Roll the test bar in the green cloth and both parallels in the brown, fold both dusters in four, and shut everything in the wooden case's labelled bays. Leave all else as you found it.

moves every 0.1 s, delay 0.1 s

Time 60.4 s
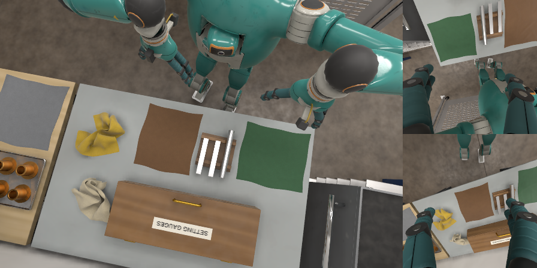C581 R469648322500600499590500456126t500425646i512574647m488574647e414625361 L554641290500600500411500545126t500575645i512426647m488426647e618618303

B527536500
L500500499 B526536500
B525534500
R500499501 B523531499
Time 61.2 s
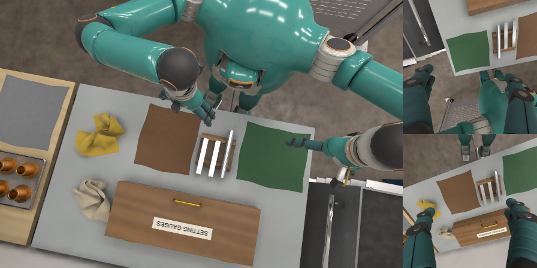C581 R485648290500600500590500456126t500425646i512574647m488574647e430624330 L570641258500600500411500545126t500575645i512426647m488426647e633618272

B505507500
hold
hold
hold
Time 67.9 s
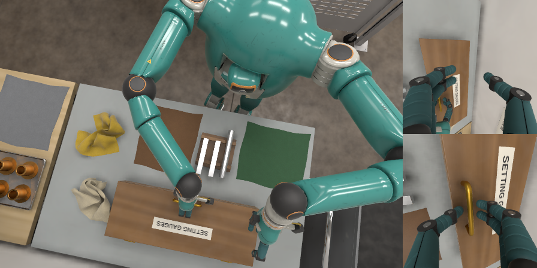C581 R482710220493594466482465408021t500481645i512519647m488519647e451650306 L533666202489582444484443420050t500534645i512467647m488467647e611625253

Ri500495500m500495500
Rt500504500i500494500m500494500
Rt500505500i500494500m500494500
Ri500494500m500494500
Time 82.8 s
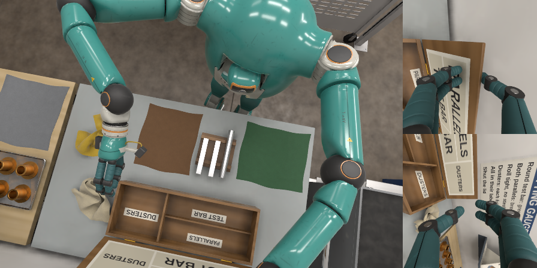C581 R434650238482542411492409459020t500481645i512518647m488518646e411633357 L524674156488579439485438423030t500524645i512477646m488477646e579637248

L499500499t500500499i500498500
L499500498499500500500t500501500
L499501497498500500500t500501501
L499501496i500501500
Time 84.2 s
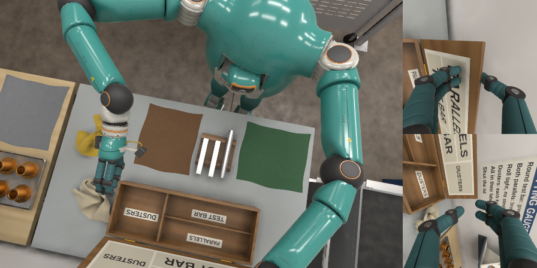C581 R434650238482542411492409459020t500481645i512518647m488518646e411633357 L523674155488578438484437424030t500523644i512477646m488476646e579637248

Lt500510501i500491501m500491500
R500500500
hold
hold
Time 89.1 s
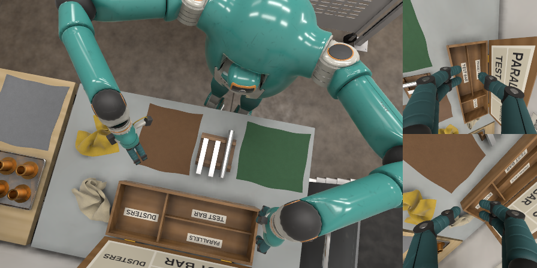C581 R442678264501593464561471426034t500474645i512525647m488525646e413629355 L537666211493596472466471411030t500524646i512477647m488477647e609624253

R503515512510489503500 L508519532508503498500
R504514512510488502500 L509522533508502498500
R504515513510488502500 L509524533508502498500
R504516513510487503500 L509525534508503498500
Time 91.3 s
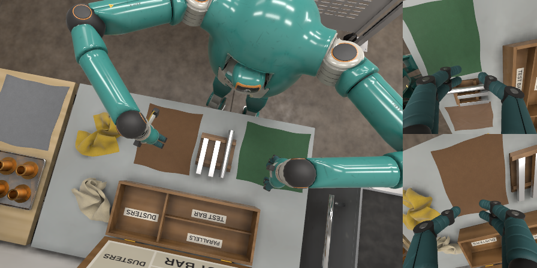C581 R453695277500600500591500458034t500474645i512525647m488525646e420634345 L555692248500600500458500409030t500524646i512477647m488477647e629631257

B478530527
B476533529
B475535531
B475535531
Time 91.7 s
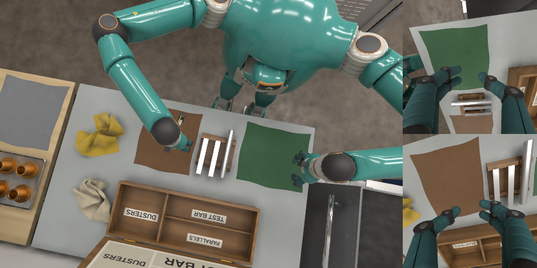C581 R475695273500600500594500465034t500474645i512525647m488525646e438634338 L580692252500600500466500406030t500524646i512477647m488477647e653631267

B475534531
B477532529
B478530527
B481526523
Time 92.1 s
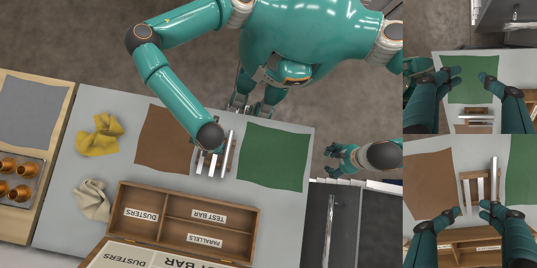C581 R502695270500600500597500474034t500474645i512525647m488525646e458633331 L608692259500600500475500403030t500524646i512477647m488477647e679631281

B485522519
B489517515
B492511510
B496505504
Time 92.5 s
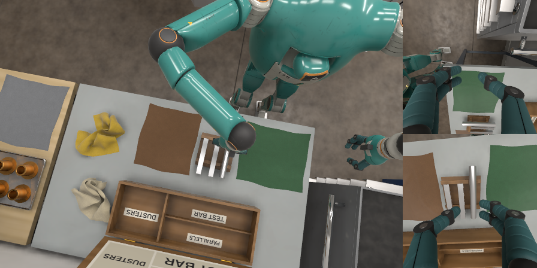C581 R520695270500600500598500480034t500474645i512525647m488525646e472633328 L626692265500600499480499402030t500524646i512477647m488477647e696631291

hold
hold
hold
L501500500
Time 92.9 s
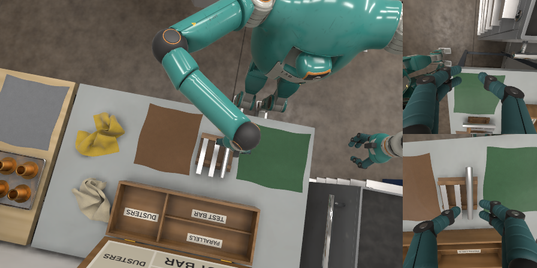C581 R522695270500600500598500480034t500474645i512525647m488525646e474633328 L628692266500600500481500402030t500524646i512477647m488477647e698631292

hold
hold
hold
R500507499
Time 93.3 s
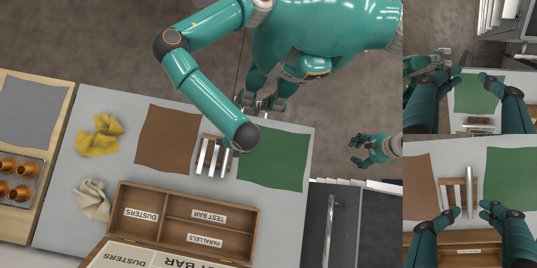C581 R522695270500600500598500480034t500474645i512525647m488525646e474633328 L628692266500600500481500402030t500524646i512477647m488477647e698631293

R500514498
R500523497500501500500
R499529496
R499532496500501500500
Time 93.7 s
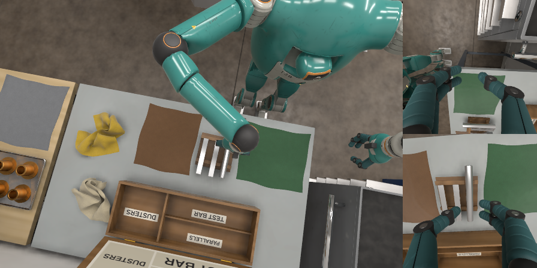C581 R522700269500600500598500480034t500474645i512525647m488525646e474636327 L628692266500600500481500402030t500524646i512477647m488477647e698631293

R500531496
R500527497500501500500
R500523497
R499517498e502505497
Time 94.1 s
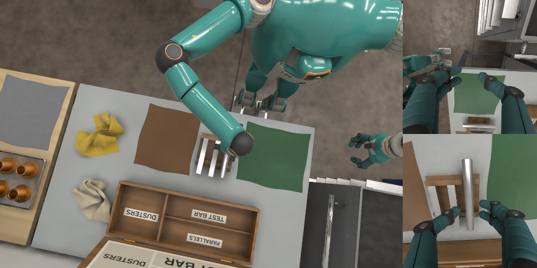C581 R521713267500600500598500479034t500474645i512525647m488525646e474643324 L628692266500600500481500402030t500524646i512477647m488477647e698631293

R500511499
R500505499
hold
hold
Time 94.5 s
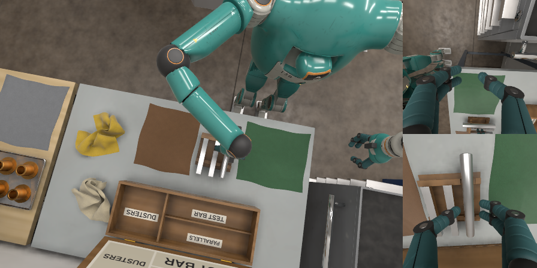C581 R521719267500600500598500478034t500474645i512525647m488525646e475644323 L628692266500600500481500402030t500524646i512477647m488477647e698631293

hold
R500502500
R499504499
R498507499
R498508499500501499500
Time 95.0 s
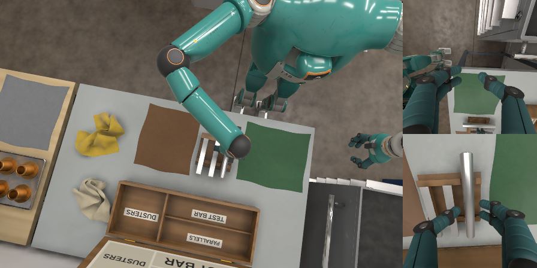C581 R521720266500600500598500478034t500474645i512525647m488525646e475645323 L628692266500600500481500402030t500524646i512477647m488477647e698631293

R499509499
R499510500
R500510500
R500510500
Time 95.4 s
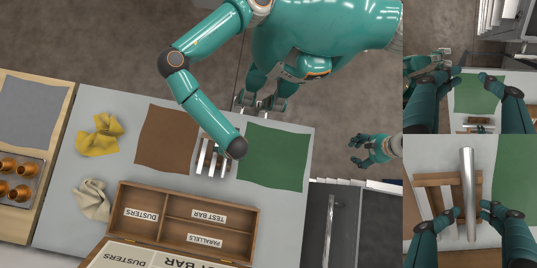C581 R521723266501600500597499478034t500474645i512525647m488525646e475647323 L628692266500600500481500402030t500524646i512477647m488477647e698631293

R500509500
R500508500
R500505500
R500503500
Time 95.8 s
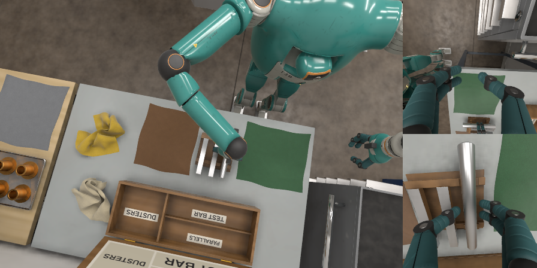C581 R520727266500600500597500478034t500474645i512525647m488525646e475649323 L628692266500600500481500402030t500524646i512477647m488477647e698631293

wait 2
R500500500
hold
Rt500503500i500496500m500496500
Rt500504500i500495500
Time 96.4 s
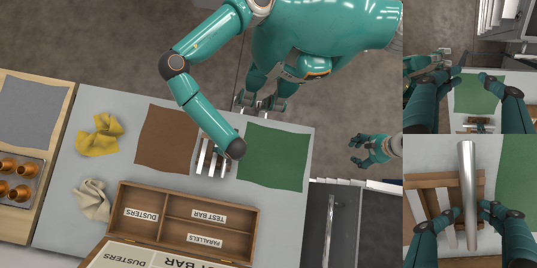C581 R520728266501600500597499478033t500474645i512525647m488525646e475650323 L628692266500600500481500402030t500524646i512477647m488477647e698631293

R500501500500500501500i500495500m500495500
Rt500504500i500495500m500495500
Rt500504500i500495500m500495500
Rt500504500i500495500m500499500
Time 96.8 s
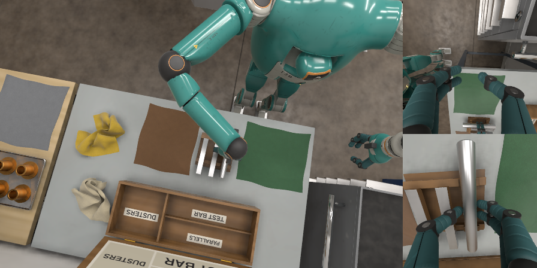C581 R520729266500600500597500478023t500479645i512519647m488519647e475650322 L628692266500600500481500402030t500524646i512477647m488477647e698631293

Rt500503499i500496499m500497499
Rt500513495i500489496m500489496
Rt500522490i500482492m500482493
Rt500524488i500479491m500480492
Rt500524488i500479491m500480492
R500499500
R499497500500499500500m500480492
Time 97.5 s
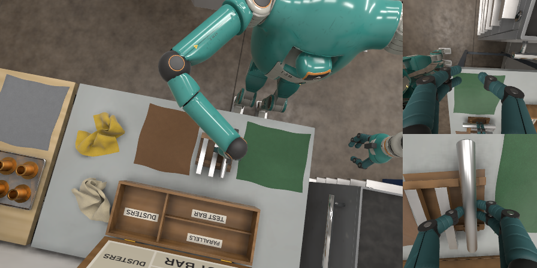C581 R520729266500600500597500478019t500482644i512517646m488518646e475650322 L628692266500600500481500402030t500524646i512477647m488477647e698631293

R499495500
R500493500
R500490499500500499500
R501488500
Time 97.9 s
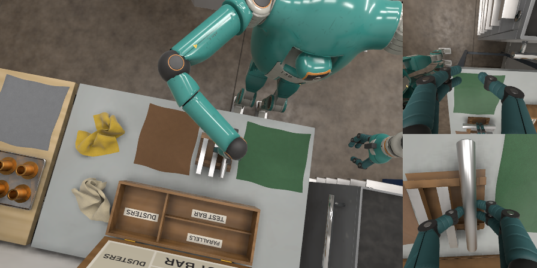C581 R520728266500600500598501478019t500482644i512517646m488518646e475649323 L628692266500600500481500402030t500524646i512477647m488477647e698631293

R500487500
R500485500
R500485500
R501490500
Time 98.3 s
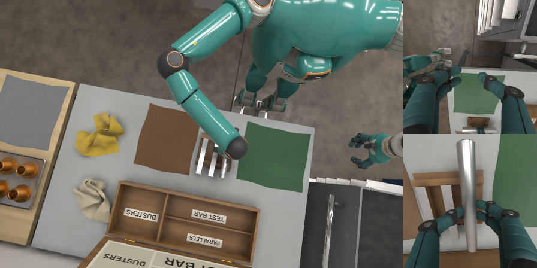C581 R520722266500600500598500478019t500482644i512517646m488518646e474647323 L628692266500600500481500402030t500524646i512477647m488477647e698631293

hold
hold
R504496500500497500500
R509495501500493500500
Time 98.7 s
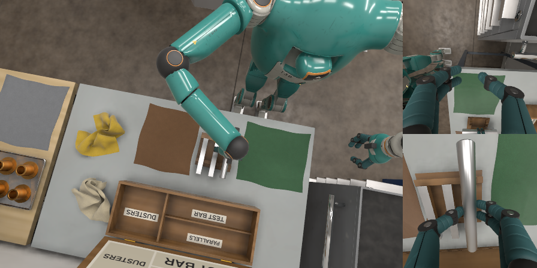C581 R520721266501600500598500479019t500482644i512517646m488517646e474646324 L628692266500600500481500402030t500524646i512477647m488477647e698631293

R514493501500489500500e507495493
R517493501500487501500e508495492
R519493501500486500500e509497492
R519494501500486500500e508498492
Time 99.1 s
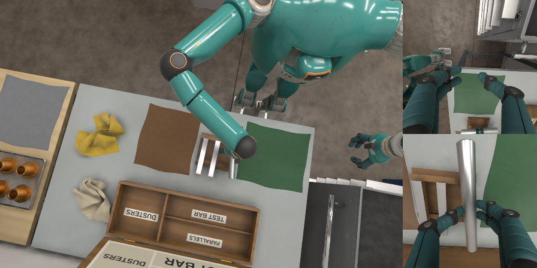C581 R527719266500600500600500495019t500482644i512517646m488517646e477645321 L628692266500600500481500402030t500524646i512477647m488477647e698631292

R518494501499485500500e508498492
R519496502500485500500e509500492
R519494500500486500500e509498493
R518496501500486500500e510499492
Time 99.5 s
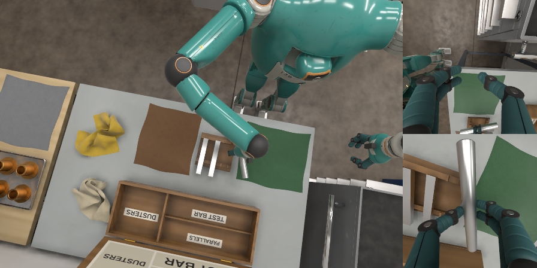C581 R535718266500600500599500517019t500482644i512517646m488518646e480645318 L628692266500600499481499402030t500524646i512477647m488477647e698631292

R517499502500485500500e509501492
R518496502499485499500e509499493
R518497502500486500500e509499493
R518498502500486500500e510501492
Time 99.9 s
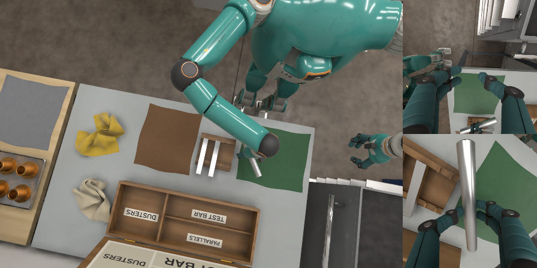C581 R542717267500600500592500538019t500482644i512517646m488518646e484645314 L628692266500600500481500402030t500524646i512477647m488477647e698631293

R517498501500485500500e510501493
R517497502500485500500e510500493
R516498502500486500500e510500493
R517501503500486499500e510502493
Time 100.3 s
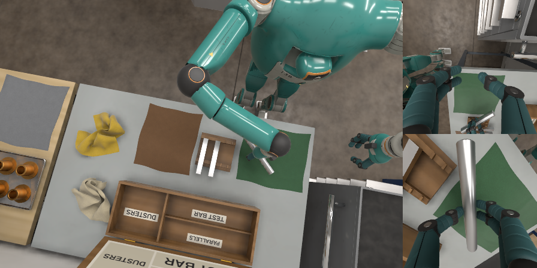C581 R550718268499600500582500557019t500482644i512517646m488518646e489646311 L628692266500600500481500402030t500524646i512477647m488477647e698631293

R517501502499485499500e510502493
R517502502500485500500e511502493
R516504502500485500500e512503493
R516503502500486500500e511503494
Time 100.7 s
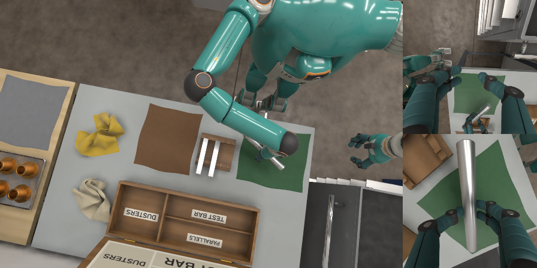C581 R557720269500600500567500574019t500482644i512517646m488518646e493647308 L628692266500600500481500402030t500524646i512477647m488477647e698631292

R516505503500486500500e511505494
R516507503500486500500e511505494
R516507502499485499500e511505494
R515508502500485499500e511506494
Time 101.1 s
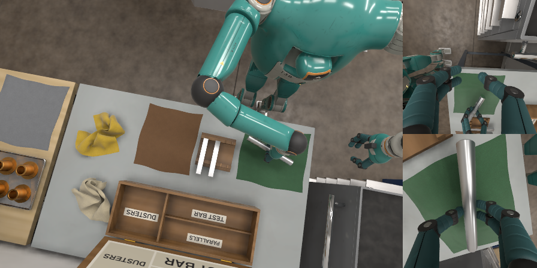C581 R564723269500600500550500587019t500482644i512517647m488517646e499649305 L628692266500600500481500402030t500524646i512477647m488477647e698631293

R515508503500485500500e512506494
R515508503500486500500e512505495
R513508503500488500500e511505496
R511506502500490500500e509505497
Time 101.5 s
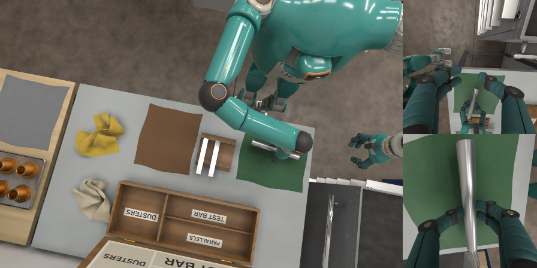C581 R570728270500600500530500595019t500482644i512517646m488518646e503652302 L628692266500600500481500402030t500524646i512477647m488477647e698631293

R508504502499492500500e506503497
R505502501499495499500e504502498
R502500501500497499500e502500499
R501497500500499500500
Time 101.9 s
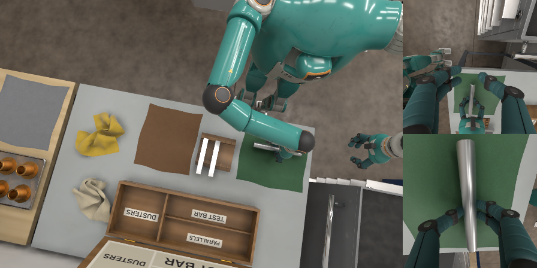C581 R573730271500600500520500598019t500482644i512517646m488517646e506655301 L628693266500600500481500402030t500524646i512477647m488477647e698631292

hold
hold
hold
R498498500
R497499500
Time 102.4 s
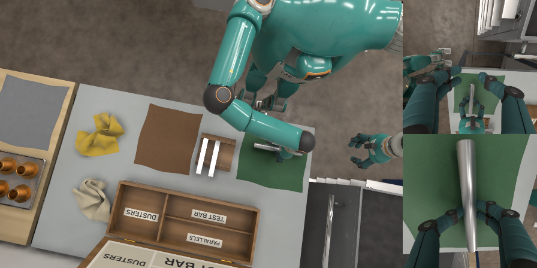C581 R574730271500600500520500598019t500482644i512517646m488518646e507654301 L628692266500600500481500402030t500524646i512477647m488477647e698631293

R497501501
R498501501
R499501500
R499501500
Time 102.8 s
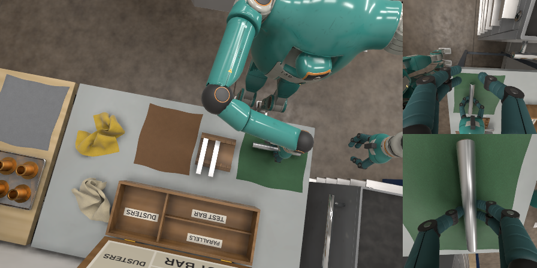C581 R572731271500600500520500598019t500482644i512517646m488518646e506655301 L628692266500600500481500402030t500524646i512477647m488477647e698631293

R500501500
R500500500
R500500500
R500500501
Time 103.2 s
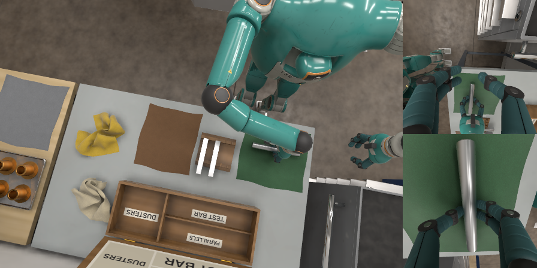C581 R572732271500600500520500598019t500482644i512517646m488518646e506656301 L628692266500600500481500402030t500524646i512477647m488477647e698631293

R500500501
hold
R500500500
R500501500
R500502501
R500498500
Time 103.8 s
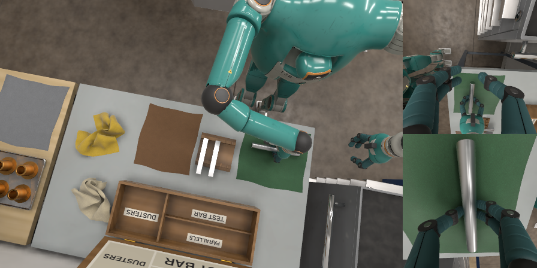C581 R572733271500600499520501598019t500482644i512517646m488518646e506656301 L628692266500600500481500402030t500524646i512477647m488477647e698631293

Rt500523490i500479491
R500498500
hold
hold
hold
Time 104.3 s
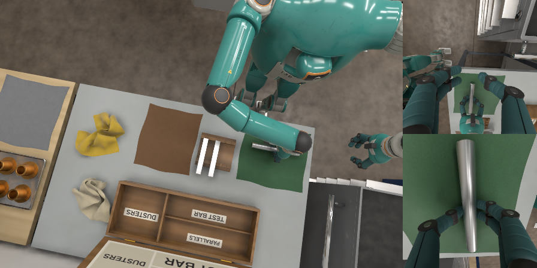C581 R572733271500600500520500598019t500481645i512517646m488517646e506656301 L628693266500600500481500402030t500524646i512477647m488477647e698631292

R500501500t500514495i500488496m500489496
R500502500501500500500t500501500i500499500m500499500
Rt500499500i500501500m500501500
Rt500498500i500503500m500503500
Rt500497500i500504500m500504500
